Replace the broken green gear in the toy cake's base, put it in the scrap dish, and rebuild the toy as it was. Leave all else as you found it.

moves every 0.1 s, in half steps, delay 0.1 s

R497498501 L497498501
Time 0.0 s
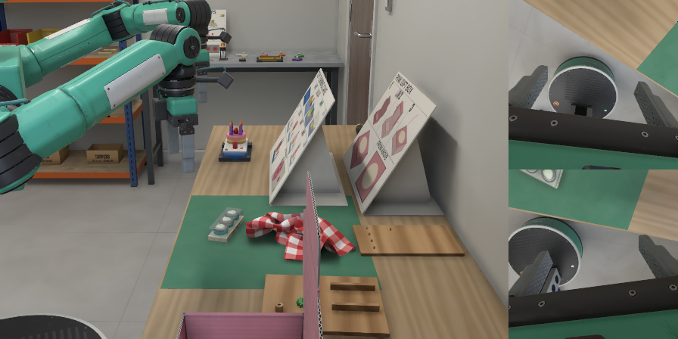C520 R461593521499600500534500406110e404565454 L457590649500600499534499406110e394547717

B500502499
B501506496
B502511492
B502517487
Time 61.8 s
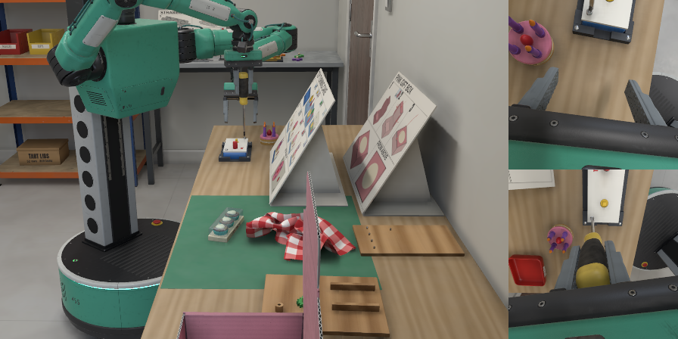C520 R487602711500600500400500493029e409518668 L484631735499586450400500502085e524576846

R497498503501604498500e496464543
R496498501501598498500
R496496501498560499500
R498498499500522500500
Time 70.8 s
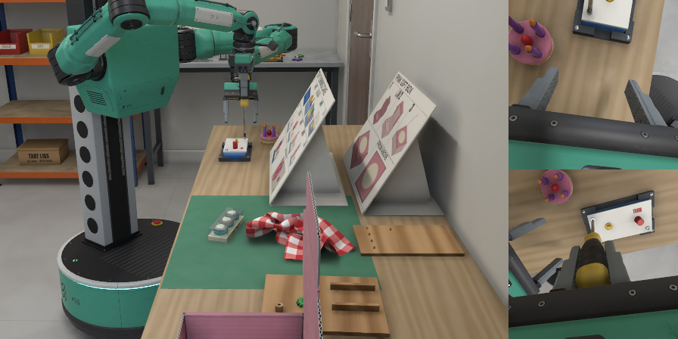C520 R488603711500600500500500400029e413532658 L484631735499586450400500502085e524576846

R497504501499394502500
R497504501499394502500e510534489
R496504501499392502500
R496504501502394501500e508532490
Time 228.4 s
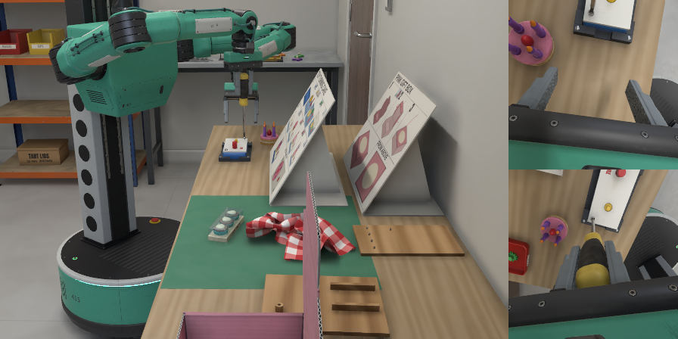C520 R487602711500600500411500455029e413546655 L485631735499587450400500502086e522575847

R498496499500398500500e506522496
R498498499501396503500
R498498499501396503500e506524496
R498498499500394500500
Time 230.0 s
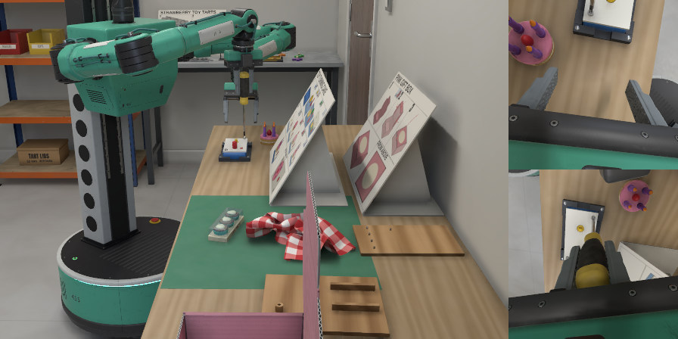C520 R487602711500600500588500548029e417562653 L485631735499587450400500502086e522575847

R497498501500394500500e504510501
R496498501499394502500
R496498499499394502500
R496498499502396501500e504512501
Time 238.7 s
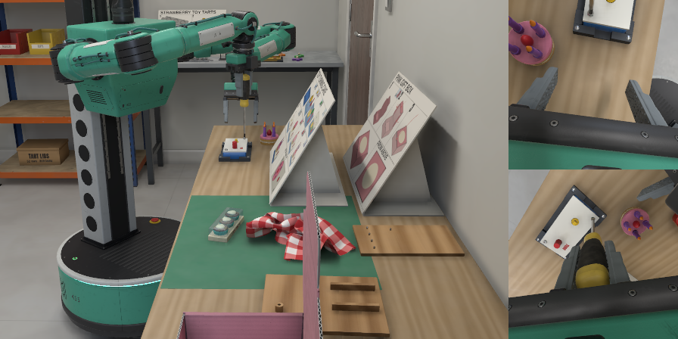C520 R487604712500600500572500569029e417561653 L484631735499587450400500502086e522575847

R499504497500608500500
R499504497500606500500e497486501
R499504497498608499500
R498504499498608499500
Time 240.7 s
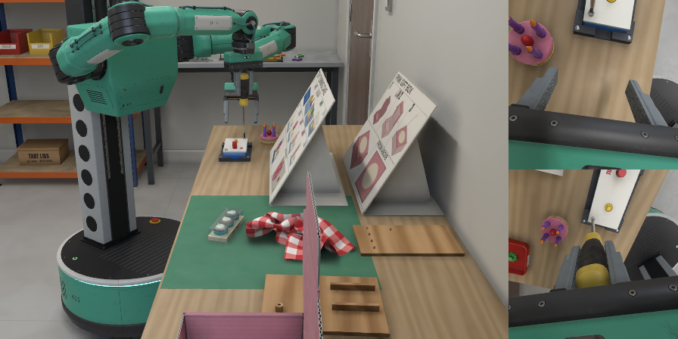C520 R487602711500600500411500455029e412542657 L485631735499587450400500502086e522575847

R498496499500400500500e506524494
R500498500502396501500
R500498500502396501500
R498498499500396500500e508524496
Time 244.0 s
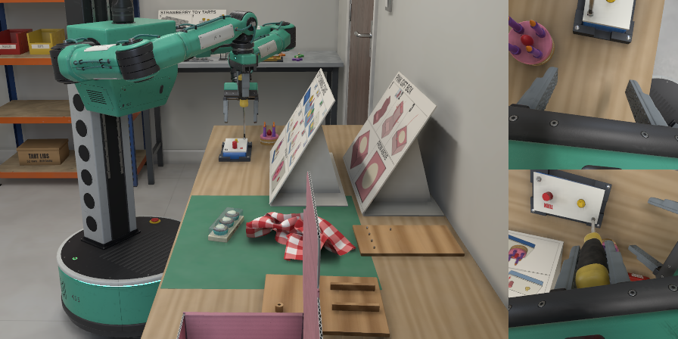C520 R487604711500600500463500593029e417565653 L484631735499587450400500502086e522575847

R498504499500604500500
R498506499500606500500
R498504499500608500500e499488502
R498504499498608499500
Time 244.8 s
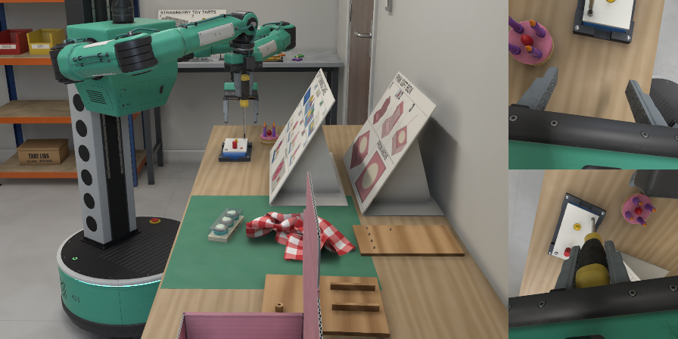C520 R487604712500600500590500545029e417561653 L484631735499587450400500502086e522575847

R499506497500608500500
R499506497498606499500
R497506497498606499500e497488501
R497506497500608500500
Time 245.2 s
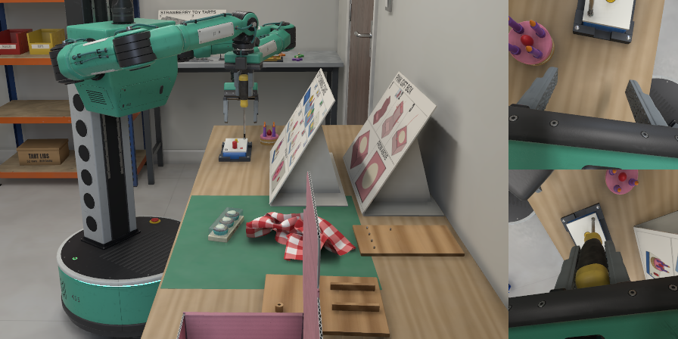C520 R488604712500600500595500469029e416558653 L484631735499587450400500502086e522575847

R497506497500608500500e496484501
R497506497500608500500
R497506497500608500500
R497506497499606502500e497484503
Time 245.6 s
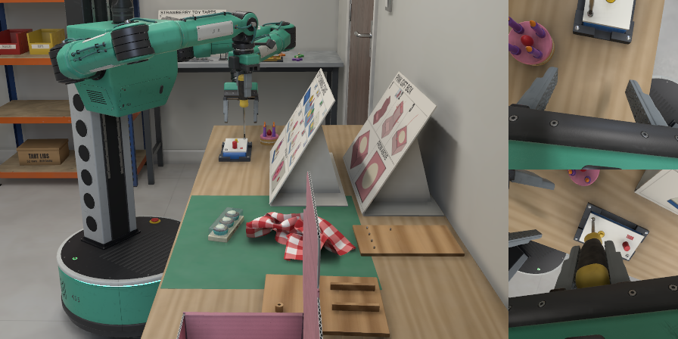C520 R488604711501600501536500407029e415553654 L484631735499587450400500502086e522575847

R496506499499606502500
R494506498498608499500
R494506498498608499500e498482506
R494506498500606500500
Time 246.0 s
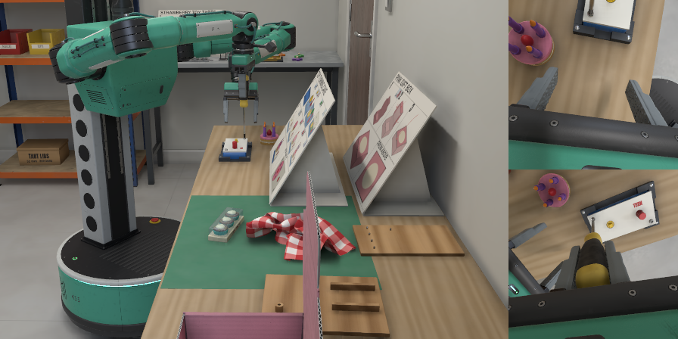C520 R488604711501600500468500405029e414550654 L485631735499587450400500502086e522575847

R494506498500606500500e499480508
R494504498500600500500
R496496499499560502500
R496488499499510502500
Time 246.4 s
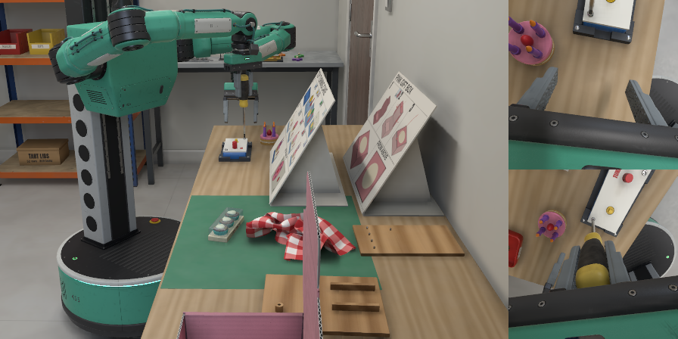C520 R487604711501600500412501453029e413545655 L484631735499587450400500502086e522575847

R496486499500458500500
R498490499500418500500e503514497
R498496499500400500500e506520496
R500498500500396500500
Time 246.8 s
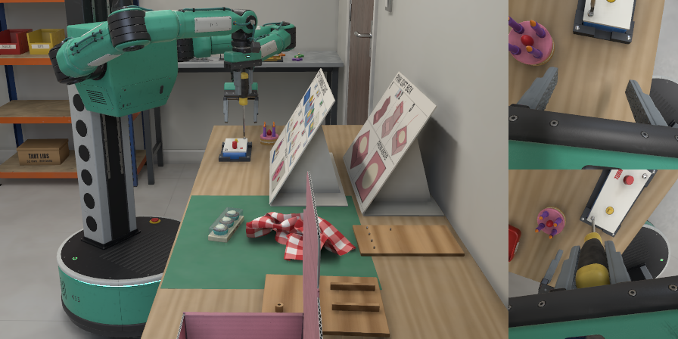C520 R487602711501600500425500433029e413546655 L484631735499587450400500502086e522575847

R498498499499396502500e509526497
R497498501499396502500
R497498501500396500500e507520498
R497498501502396501500
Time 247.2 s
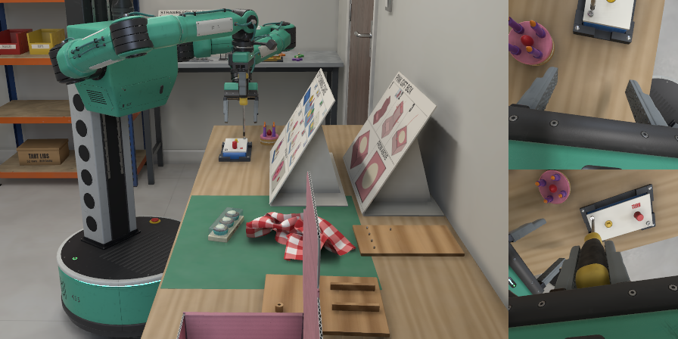C520 R487602711500600500493500400029e414551654 L485631735499587450400500502086e522575847

R497498501502396501500
R497500501500396500500e506518500
R497498501500396500500
R497496501500396500500
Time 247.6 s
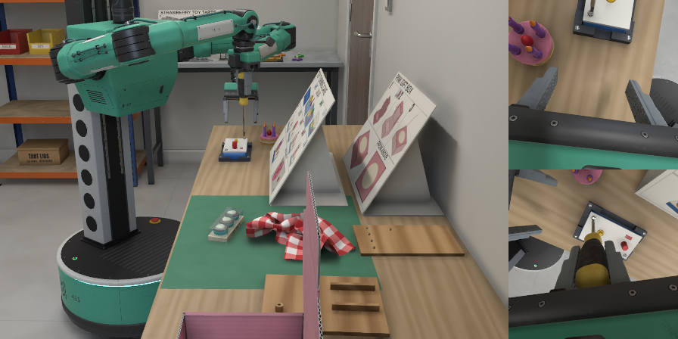C520 R488602711500600501565500424029e415555654 L485631735499587450400500502086e522575847

R497498501500394500500e506518500
R497500501500396500500
R496498501500394500500e504516499
R496498501500396500500
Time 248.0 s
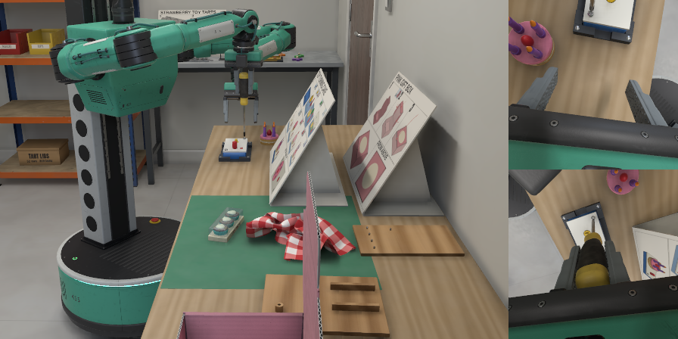C520 R488602711500600500600500492029e416558653 L485631735499587450400500502086e522575847

R496498501500396500500e503514499
R496498501500396500500
R496498499500396500500e501512498
R496498499500396500500
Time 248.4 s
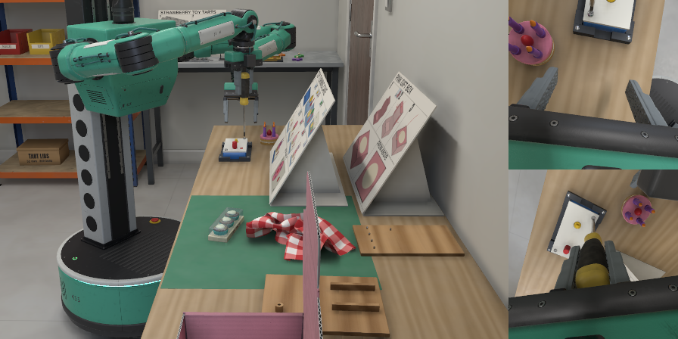C520 R487602712500600500577500564029e417561653 L485631735499587450400500502086e522575847

R496498499500394500500
R496498501502396501500e506514502
R496498501502396501500
R498496499500404500500
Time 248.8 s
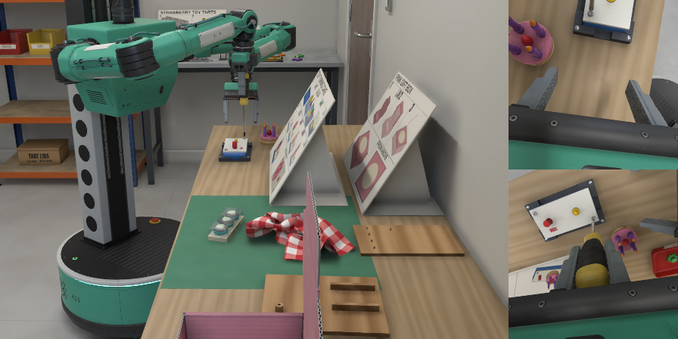C520 R487602711500600500509500600029e417564653 L485631735499587450400500502086e522575847

R498498499500438500500e502506501
hold
R496498499
hold
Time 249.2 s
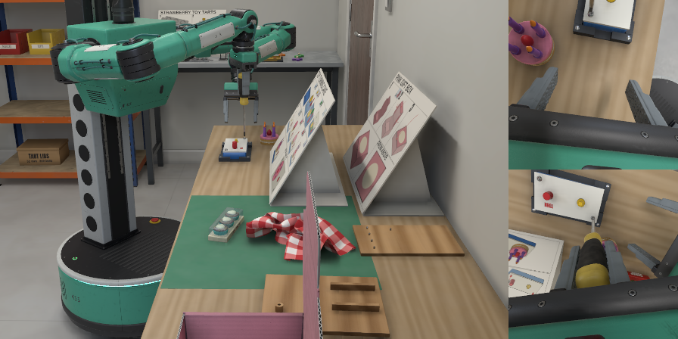C520 R487602711500600500463500593029e418565653 L485631735499587450400500502086e522575847

R496500499
R496508499
R496516499
hold
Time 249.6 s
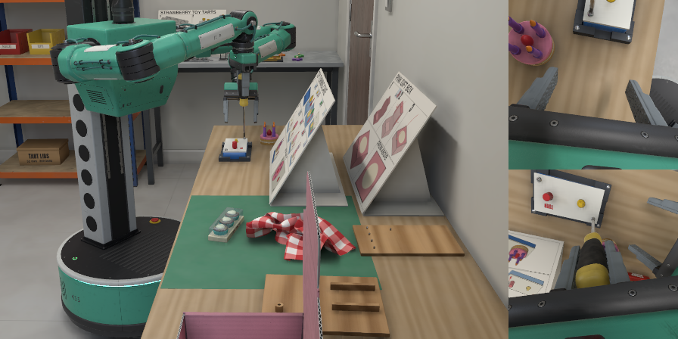C520 R487604711500600500463500593029e417566653 L485631735499587450400500502086e522575847

R497506501
hold
R498506499
R498506499500506500500
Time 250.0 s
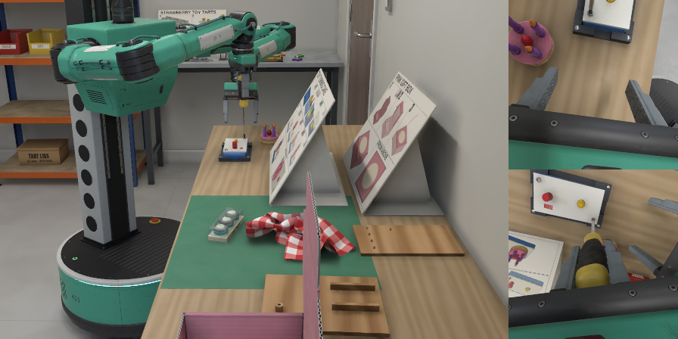C520 R487604711500600500463500593029e417566653 L484631735499587450400500502086e522575847

R498506499500542500500
R498506499500582500500e498494499
R498506499500602500500
R497506501500608500500
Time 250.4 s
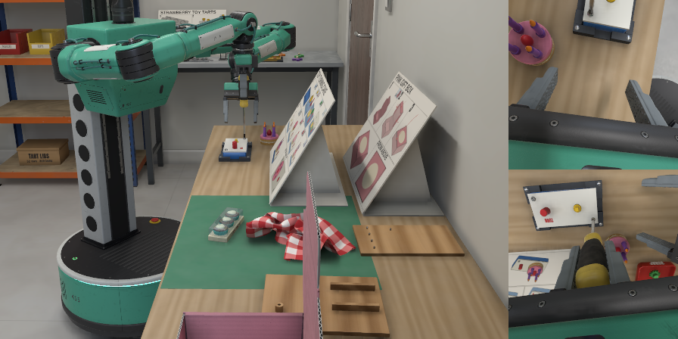C520 R487604711500600500503500600029e417565653 L484631735499587450400500502086e522575847

R500506500498606499500e501494503
R500506500498608499500
R500506500500608500500e499490502
R499506497500606500500
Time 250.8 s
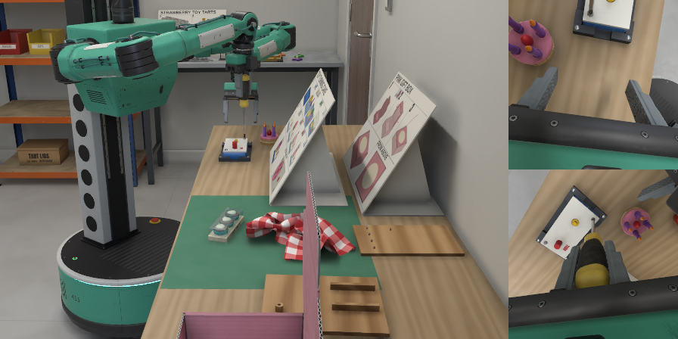C520 R487604712500600500573500569029e417563653 L484631735499587450400500502086e522575847

R499506497498606499500
R499506497498608499500e499490502
R499506497498608499500
R499506497498608499500
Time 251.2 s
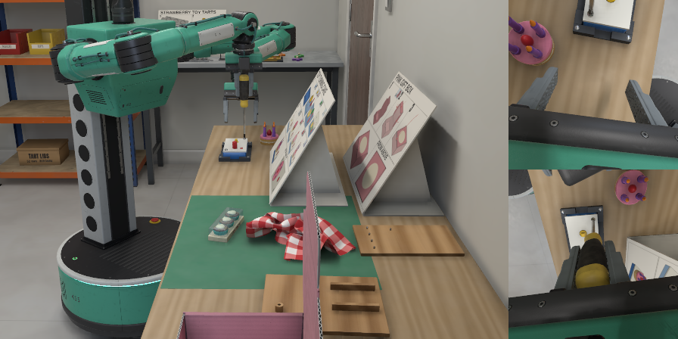C520 R487604712500600501600500497029e416561653 L484631735499587450400500502086e522575847

R499506497498606499500e499488502
R499506497500608500500
R497506495500608500500e497486501
R497506497500606500500
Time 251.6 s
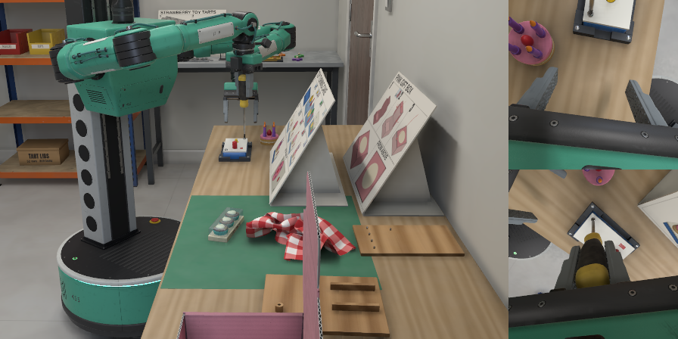C520 R488604711501600501569500427029e416558653 L484631735499587450400500502086e522575847

R497506497500606500500
R497506497497606501500e497484503
R497506497499606502500
R495506496500608500500e497482503
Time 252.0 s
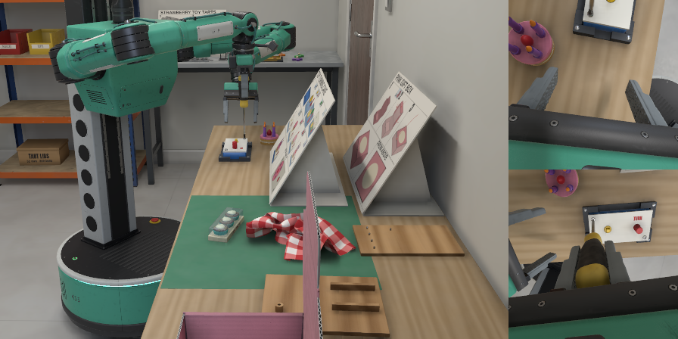C520 R488604711501600500498500400029e415554654 L484631735499587450400500502086e522575847

R494506498498606499500
R494506498498608499500
R494506498499608502500e498482506
R494504498500600500500
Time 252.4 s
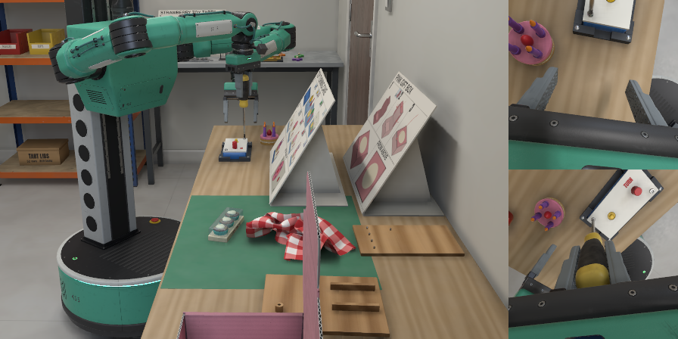C520 R487604711501600500427501431029e414550654 L484631735499587450400500502086e522575847

R496496499500558500500
R496488499499510502500
R498486499499456502500
R497490501500416500500e503514497
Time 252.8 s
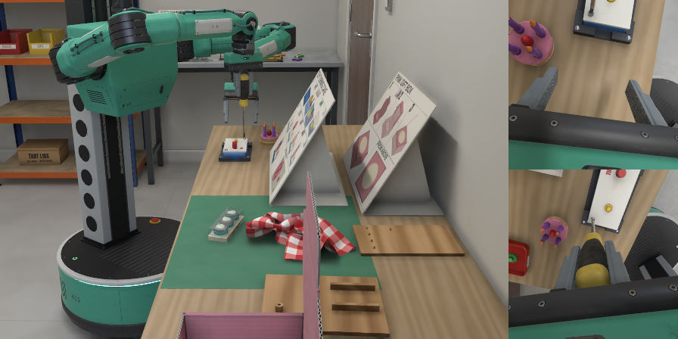C520 R487603710500600500411500455029e413547655 L485631735499587450400500502086e522575847

R497496501500400500500e505518497
R498498499500398500500
R500498500500396500500
R500498500500396500500e507520498
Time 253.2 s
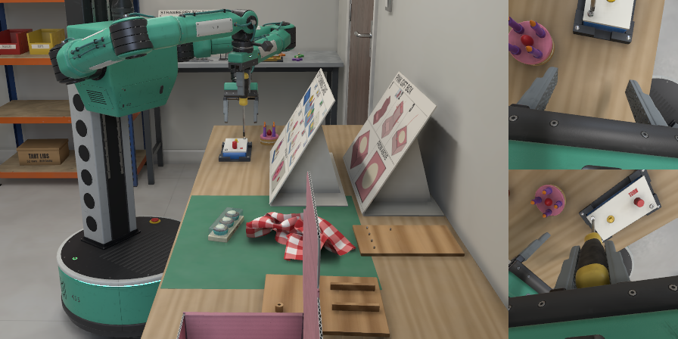C520 R487602711500600500464500407029e414550654 L485631735499587450400500502086e522575847

R499498502500394500500
R497498501500396500500
R497498501499396502500e506518500
R497498501499394502500
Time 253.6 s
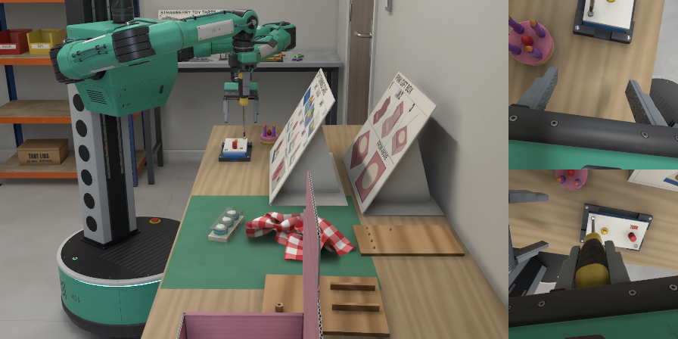C520 R488602711500600500540500408029e415555653 L485631735499587450400500502086e522575847

R497498503500394500500e504516499
R497500503502396501500
R496498501500396500500
R496498501500396500500e503514499
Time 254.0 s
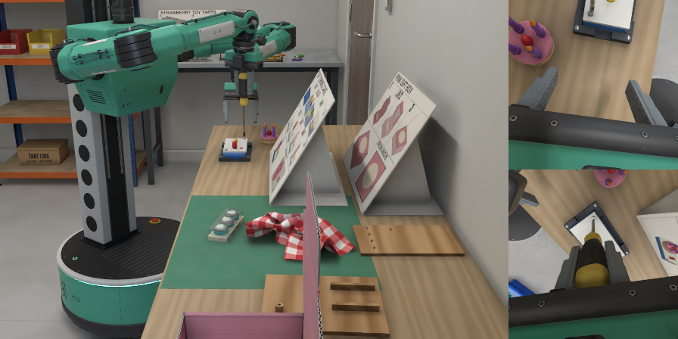C520 R488602711500600500596500472029e417559653 L485631735499587450400500502086e522575847

R496498501500394500500
R496498501500394500500
R496498501500396500500e503516499
R496498501500396500500
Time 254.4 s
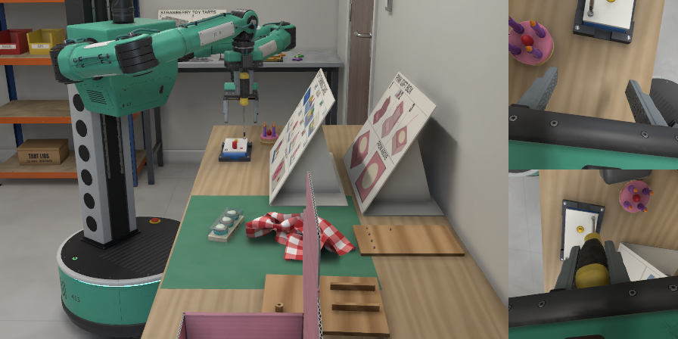C520 R487602712500600500592500539029e417562653 L485631735499587450400500502086e522575847

R496498501500394500500e504510501
R496498499502394501500
R496498499500396500500
R496498499500398500500e504510501
